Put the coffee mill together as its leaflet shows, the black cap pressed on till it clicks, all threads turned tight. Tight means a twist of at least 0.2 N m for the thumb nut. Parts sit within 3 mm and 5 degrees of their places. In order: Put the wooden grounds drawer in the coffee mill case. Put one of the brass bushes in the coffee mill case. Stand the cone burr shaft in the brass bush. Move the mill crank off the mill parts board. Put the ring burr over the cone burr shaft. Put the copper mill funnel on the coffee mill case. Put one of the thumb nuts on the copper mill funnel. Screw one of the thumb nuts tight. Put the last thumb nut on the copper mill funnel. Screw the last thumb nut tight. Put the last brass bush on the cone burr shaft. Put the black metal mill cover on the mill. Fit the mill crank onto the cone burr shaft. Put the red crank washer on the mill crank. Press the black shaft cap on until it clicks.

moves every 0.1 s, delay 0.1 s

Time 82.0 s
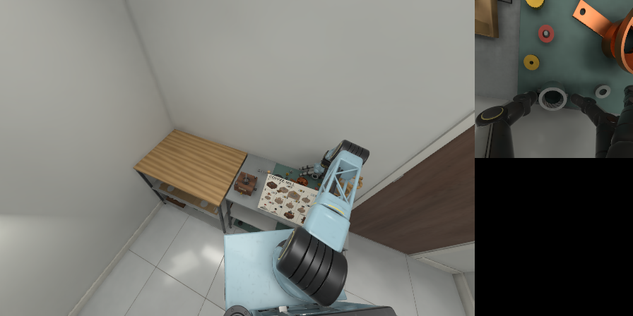C550 R668785441500600508403498526060t500458676i530624657m500541678r470624657e625632367

R501500499t500503499m500496499r500499501
R500500500t500506499i500495504m500492498r500496503
Rt500509498i500493506m500486496r500493506
Rt500510498i500492506m500485496r500492506
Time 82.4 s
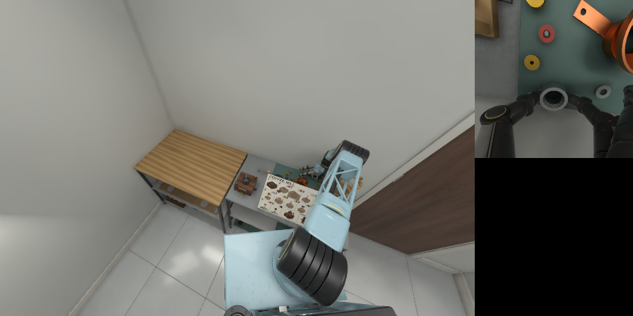C550 R668785441500600508403498526047t500463676i530622659m500534677r470622659e625632367

Rt500513497i500492506m500483496r500492506
Ri500492506r500492506
Ri500492505r500492505
Ri500492505r500492505
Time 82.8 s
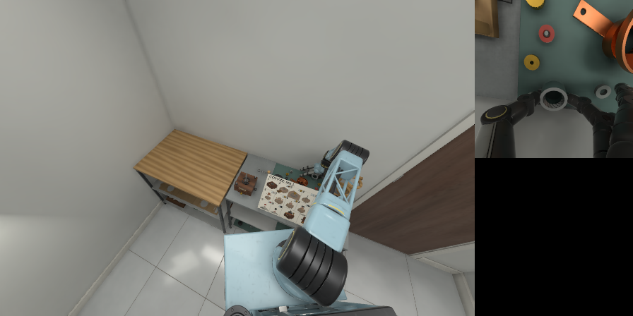C550 R668785441500600508403498526045t500464676i530612667m500533677r470612666e625632367

Ri500492505r500492505
R499498500i500492505r500493504
R499495500i500492504r500493504
R499485500i500492504r500493504
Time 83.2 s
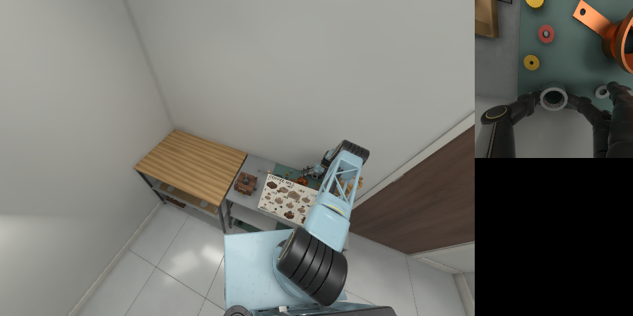C550 R668785441500600508403498526046t500464676i530602673m500533678r470603672e625632367

R499473500
R493461500i500496502r500494503
R484454500
R473456501
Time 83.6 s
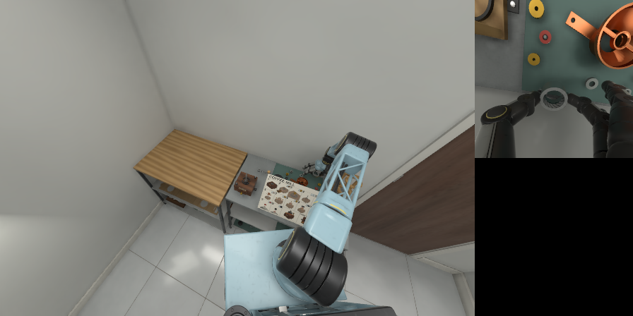C550 R666772441500600509403498526045t500464676i530596676m500533678r470596675e625621367

R462463501499499501500e478455509
R453473502e473462511
R448482503
R446489502
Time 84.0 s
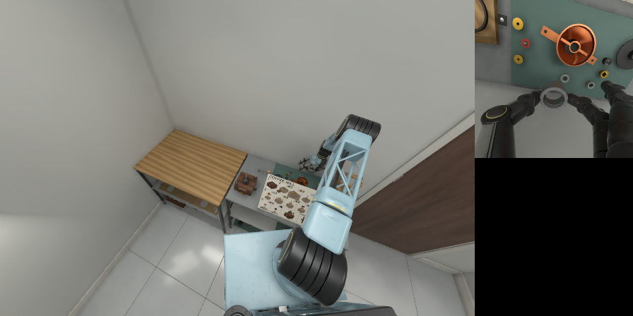C550 R649758442500600508403497525045t500464676i530595676m500533678r470595676e617601370

R446491502
R446491503
R445491503
R444491503
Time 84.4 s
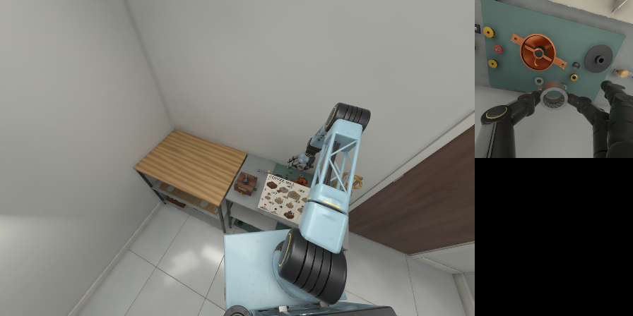C550 R626754443500600508403498525045t500464676i530595676m500533678r470595676e604591375

R445490503
R446491503
R446491503
R446491503
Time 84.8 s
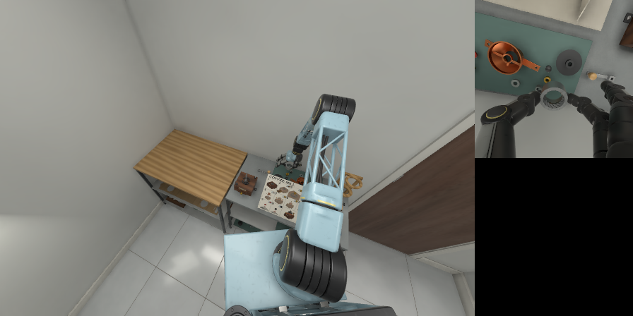C550 R603751444500600508403498525045t500464676i530595676m500533678r470595676e589584378

R446491502e459488506
R446491502
R445491501499499500500
R446490499
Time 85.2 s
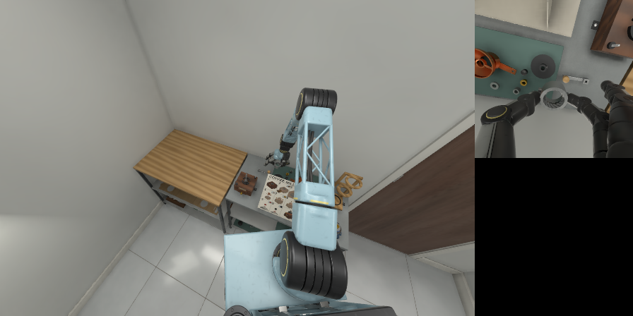C550 R579747445500600508403498525045t500464676i530595676m500533678r470595676e572579381

R447491495
R448491490
R448491485
R449490481
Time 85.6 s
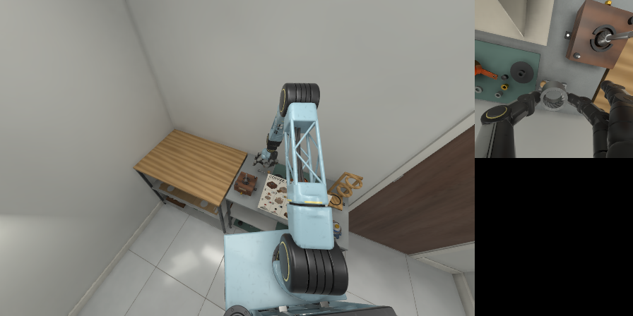C550 R557743442500600508403498524045t500464676i530595676m500533678r470595676e555574380

R451491477
R453491475
R454491474e464485489
R457496475e465490490
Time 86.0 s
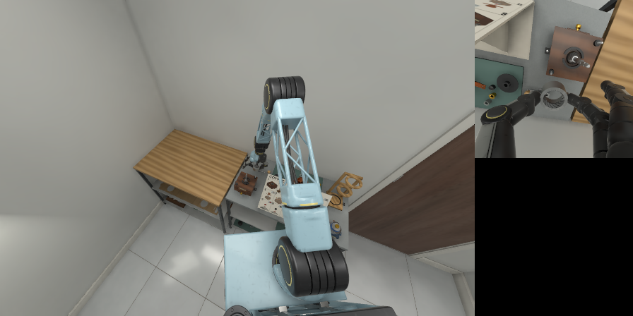C550 R536740432500600508403498524045t500464676i530595676m500533678r470595676e540567377

R461505476e469498494
R470519481e476511501
R482532490e485525510
R493539495e493531514
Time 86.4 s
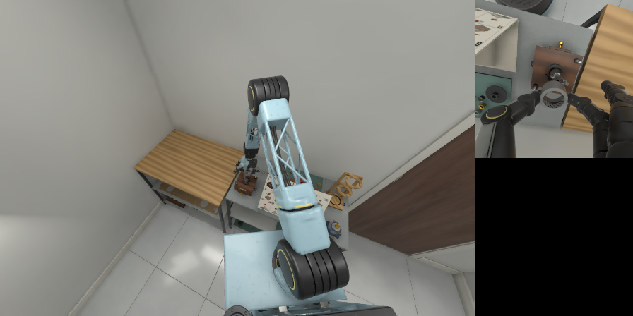C550 R521744423500600508403498524045t500464676i530595676m500533678r470595676e526566374

R497535499e499530514
R498526498e502522510
R497516497e502514506
R497507499t500515497e501507503
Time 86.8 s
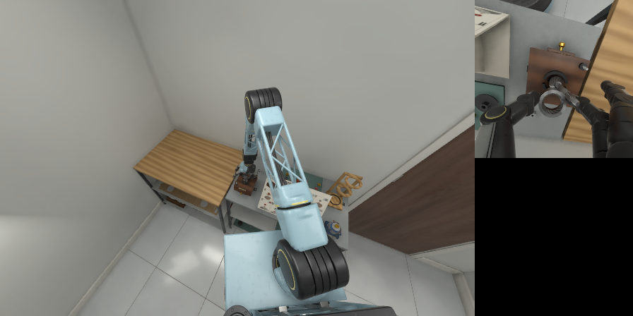C550 R520758422500600507403498524042t500464675i530595676m500530677r470595676e524578379

Rt500512498m500487497e501501501
R501500500t500494502i500523486m500511504r500524486
R502501500
Ri500520488
